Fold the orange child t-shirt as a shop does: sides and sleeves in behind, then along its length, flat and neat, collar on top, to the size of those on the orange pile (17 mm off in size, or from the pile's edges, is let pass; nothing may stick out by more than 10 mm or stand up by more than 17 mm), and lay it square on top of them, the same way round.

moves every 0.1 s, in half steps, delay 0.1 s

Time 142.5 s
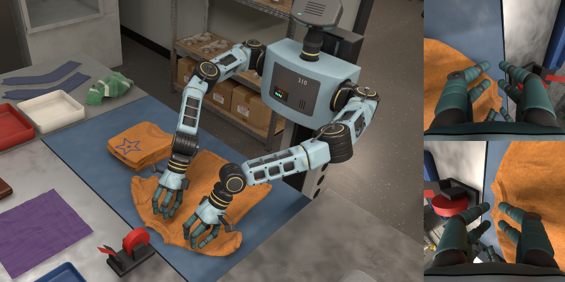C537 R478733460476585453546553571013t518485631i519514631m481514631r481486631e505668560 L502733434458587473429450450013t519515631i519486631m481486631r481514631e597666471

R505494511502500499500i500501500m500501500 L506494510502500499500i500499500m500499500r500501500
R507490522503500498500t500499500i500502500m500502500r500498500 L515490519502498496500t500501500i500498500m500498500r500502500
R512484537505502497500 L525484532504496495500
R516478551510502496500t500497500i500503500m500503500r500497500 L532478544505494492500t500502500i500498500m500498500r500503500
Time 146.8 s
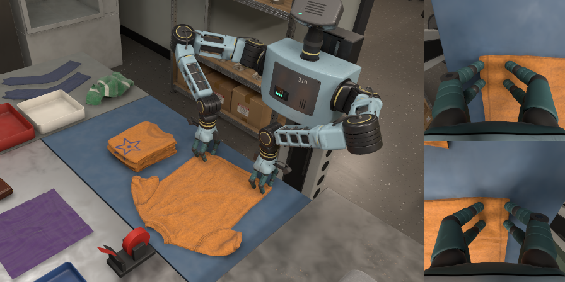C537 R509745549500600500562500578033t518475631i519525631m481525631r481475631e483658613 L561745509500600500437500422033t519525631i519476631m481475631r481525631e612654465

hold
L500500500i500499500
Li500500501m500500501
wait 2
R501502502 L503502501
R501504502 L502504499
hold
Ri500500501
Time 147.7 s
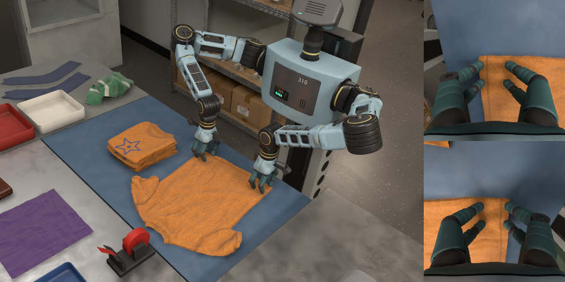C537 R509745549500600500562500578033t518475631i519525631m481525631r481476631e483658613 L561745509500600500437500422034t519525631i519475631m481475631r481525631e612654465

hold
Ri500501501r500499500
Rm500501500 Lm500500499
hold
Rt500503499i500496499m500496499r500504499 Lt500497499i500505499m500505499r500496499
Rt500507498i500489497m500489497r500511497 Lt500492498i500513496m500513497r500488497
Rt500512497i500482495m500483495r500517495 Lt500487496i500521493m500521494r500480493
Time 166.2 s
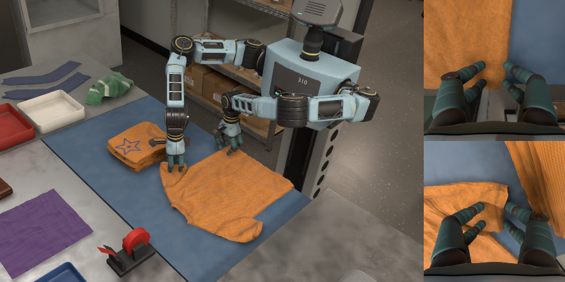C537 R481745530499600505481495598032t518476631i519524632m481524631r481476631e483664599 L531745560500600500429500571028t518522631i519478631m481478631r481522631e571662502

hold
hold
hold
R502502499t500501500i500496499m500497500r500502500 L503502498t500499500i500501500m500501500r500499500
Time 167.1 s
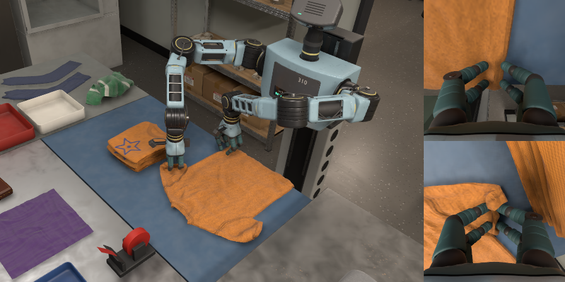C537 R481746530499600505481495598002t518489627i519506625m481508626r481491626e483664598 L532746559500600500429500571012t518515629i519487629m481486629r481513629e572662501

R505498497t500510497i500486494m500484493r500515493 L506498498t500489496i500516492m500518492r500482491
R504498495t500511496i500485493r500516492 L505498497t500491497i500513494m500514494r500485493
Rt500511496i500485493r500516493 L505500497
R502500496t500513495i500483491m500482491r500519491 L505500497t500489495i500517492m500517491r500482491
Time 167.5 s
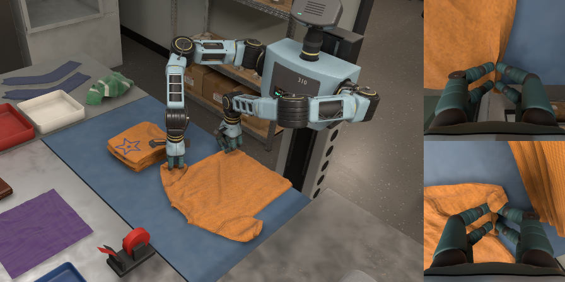C537 R481746529499600505481494598001t518489628i519506627m481508627r481491627e484664598 L532746559500600500429500571000t518509628i519493627m481492627r481509627e572662501

R502500496t500514494i500481489m500479489r500521489 L505500497
Rt500518491i500476485m500474484r500525485 L505500497t500486493i500521488m500521488r500478487
R503500498t500520489i500473482m500471481r500528481 L507500496t500481490i500526483m500527483r500472482
R503500498t500522488i500471480m500469479r500530479 Lt500479488i500529480m500530480r500470479
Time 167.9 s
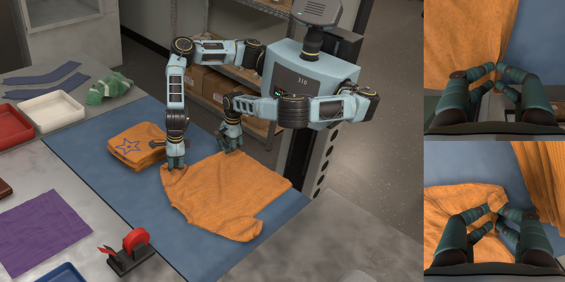C537 R481746528499600505481494598001t518489628i519506627m481508628r481492628e484664597 L533746559500600500429500571000t518509628i519493627m481492627r481508628e572661500

R502500496t500523487i500469478m500468477r500532477 L507500496t500478487i500530478m500531478r500468477
R504500495 Li500531477m500532477
Ri500469477m500467476r500533477 L505500497
L505500497r500467476
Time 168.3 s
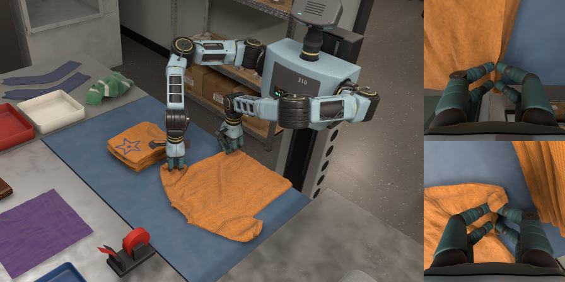C537 R481746528499600505481494598000t518489628i519506627m481508628r481492628e484664597 L533746558500600500429500571000t518509628i519494627m481492628r481508628e572661499

R503500498
Rr500533476 Lt500477487
hold
hold
hold
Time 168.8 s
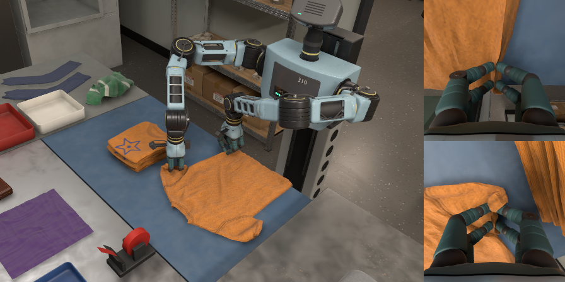C537 R482746527499600505481495598000t518489628i519506627m481508628r481492628e484664596 L534746558500600500429500571000t518509628i519493627m481493628r481508628e573661499

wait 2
R503494498500498500500 L503498498
R505490497500494500500
R506482494500490500500 L503494498503500501500
R509474492500486500500 L504492500504500502500
R512468490500482500500 L506488498
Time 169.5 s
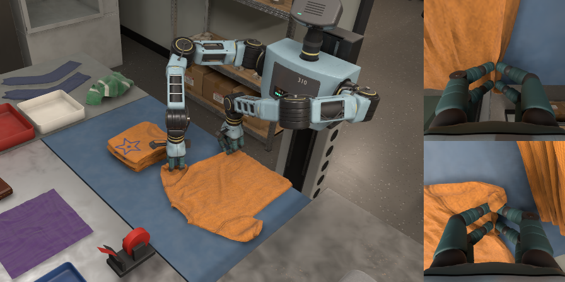C537 R482744527499600505478495597000t518489628i519506627m481508628r481492628e484664596 L534746557500600500429499571000t518509628i519493627m481492628r481508628e573661499

R514464489500480500500e504482491 L507488496502500503500
R515464486500480500500e505478490 L507488496502500503500
R516466485500478500500e505480490 L507490496503500505500
R518468484500478500500e504490488 L508490495505500504500
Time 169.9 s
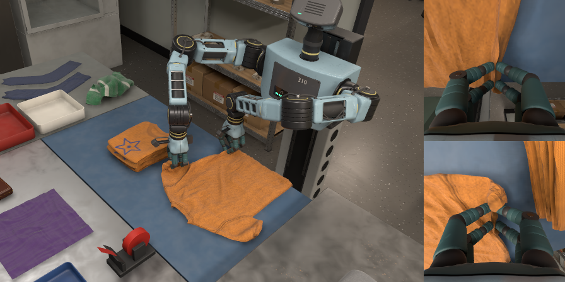C537 R484739525498600505467495594000t518489628i519506627m481508628r481492628e484661595 L534744557498600502429497571000t518509628i519493627m481492628r481508628e574660497

R520470483500478500500e505492485 L508490495505500504500
R520474483501478502500 L508492495505500504500
R522476482501478502500 L508492495505500504500
R522476479502478503500 L510492494505500504500
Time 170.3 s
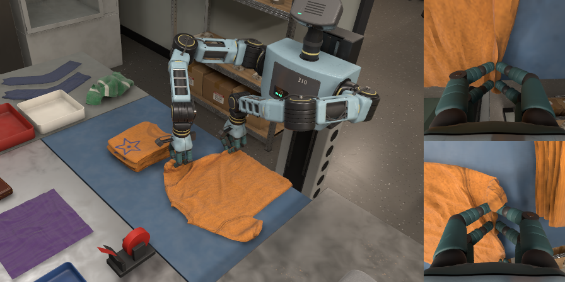C537 R487734522497600505455494589000t519489628i519506627m481508628r481492628e485659593 L535742556495600505429493571000t518509628i519493627m481493628r481508628e576659494

R526478477504478502500 L510492494506500506500
R527480476504478502500 L511492491506500506500
R529480475503478501500 L511494491506500506500
R529482475503478501500 L511494491506500506500
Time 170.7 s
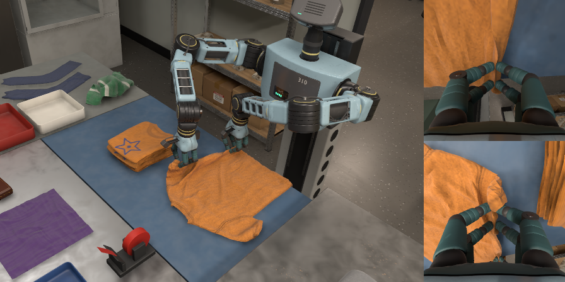C537 R490731518495600506444492583000t519489628i519506627m481508628r481492628e487657589 L536741555492599508430489570000t518509628i519494627m481493628r481508628e578658491

R529484475501478502500 L512494493506500506500
R529486475501478502500 L512494493
R527488476501480502500 L511496491503500505500
R523492481501484502500t500523487 L509498492502500503500
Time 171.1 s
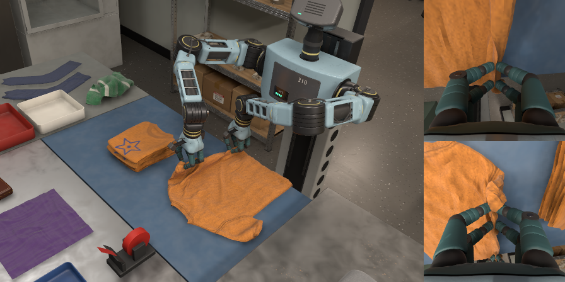C537 R495728514494600507434491575000t519490628i519506627m481508628r481492628e489656585 L538740554489599511430485570000t518509628i519494627m481493628r481508628e580657487

R518496487501490502500 L508498495502500503500
R512498493501494502500
R505498497
L502500499
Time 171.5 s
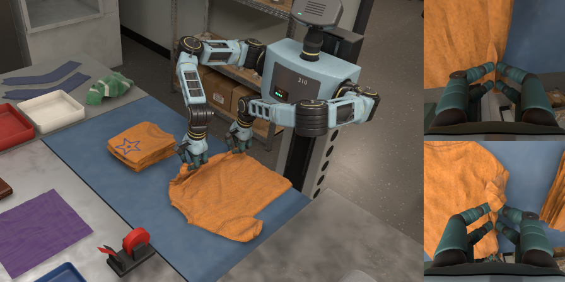C537 R497728511493599507430490571000t519490628i519506627m481508628r481492628e490656582 L539740553488598512430483570000t518509628i519494627m481493628r481508628e582657486

hold
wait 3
R506498498500498500500 L504498500501500502500
R510500494501494502500 L506498498
R518500487504488502500 L508500495505500504500
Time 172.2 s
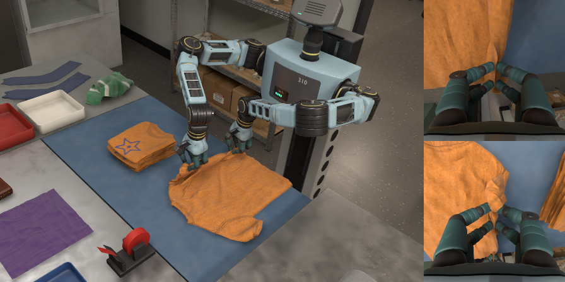C537 R497727511493599507430490570000t519490628i519506627m481508628r481492628e490656581 L539740552488598512430483570000t518509628i519494627m481493628r481508628e582657485

R522502482505484504500 L510500494505500504500
R526504477505480504500 L514500491506500506500
R529508475506478506500 L512500490507500507500
R531510474506476506500 L512500490508500509500
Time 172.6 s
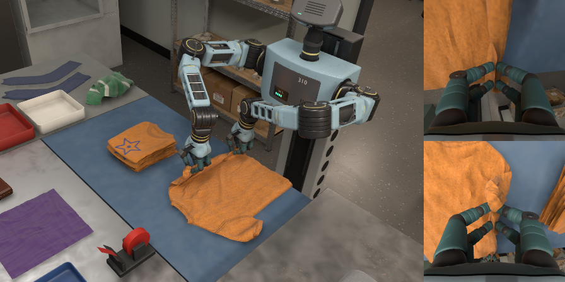C537 R500728508490599509425487564000t519490628i519506627m481508628r481492628e492656577 L540740551485598515431479569000t518509628i519494627m481493628r481508628e584657483

R531510474504476507500 L512500490508500509500
R531512474504474507500 L515500490507500507500
R530514476504474507500i500468477 L515500490507500507500
R529516479504476507500 L514502491507500507500
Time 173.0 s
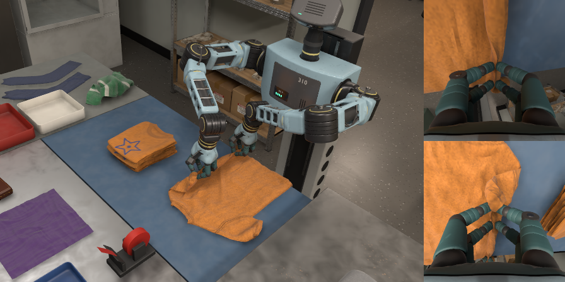C537 R504730504486598510417482553000t519490628i519506627m481508628r481492628e496658571 L542740550481596519432473568000t518509628i519494627m481493628r481508628e588657479

R528516480504476507500 L514502491509500506500
R525518480503478508500 L512502493510500508500
R525520480504478510500 L511504491508500509500
R526524481504478510500i500468476 L511504491507500507500
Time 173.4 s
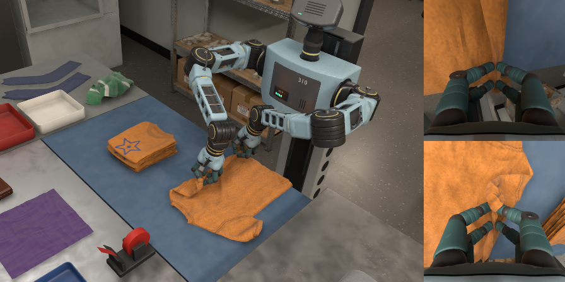C537 R509733500480597511411477540000t519490628i519506628m481508628r481492628e500659566 L544741548477594524433467567000t518509628i519494627m481493628r481508628e592658475

R524526482504478510500 L512506493507500507500
R521528484503480508500 L512506493507500507500
R519526488502482506500 L511506495506500506500t500477486e521506484
R515520490500486504500 L507504496505500504500e514500491
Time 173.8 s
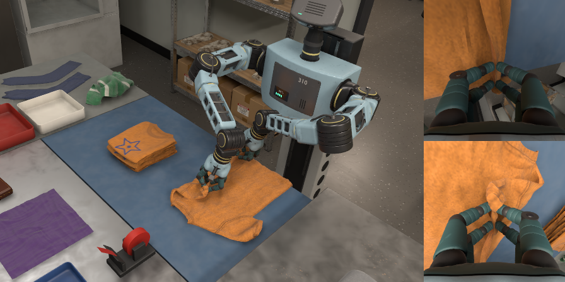C537 R512737497474596510408472529000t520490628i519506628m481508628r481492628e505661561 L545741547472592528435461565000t518509628i519494627m481493628r481509628e596660472

R513514494500490504500 L506502498502500503500
R508508497 L503500501502500503500
R503504501499496503500 L503500501
hold
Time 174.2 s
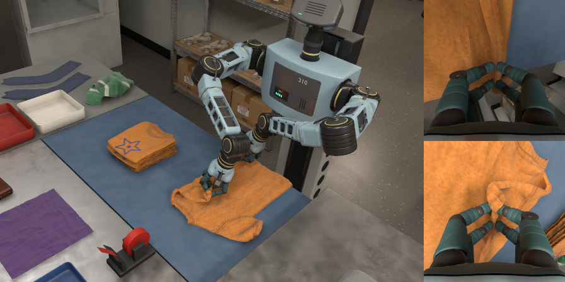C537 R514740495471595509407469522000t520490628i519506628m481508628r481492628e507663559 L546742546470591530436458564000t518509628i519494627m481493627r481509628e598660471

R501500502500498500500
hold
R501498502
L501500502
hold
